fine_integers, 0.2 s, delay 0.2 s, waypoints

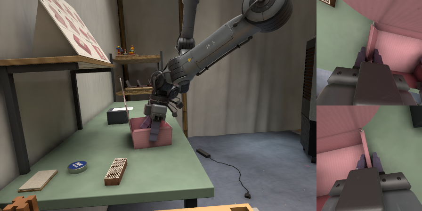R 353 -101 27, 63 -8 -77, -2 -100 9, 22. L 334 105 40, 24 3 -97, 6 -100 -2, 25. Base. Camera 396 766 268, -13 -98 -17, -99 14 -6
35326,-10125,2684,28715,124,10232,2245,33445,10473,3967,-30921,-915,-3758,2519,0,0,0

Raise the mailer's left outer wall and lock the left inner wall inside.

35294,-10252,2175,28596,128,10519,2224,33786,10871,3197,-28890,-1413,-7655,1586,32,-10,3
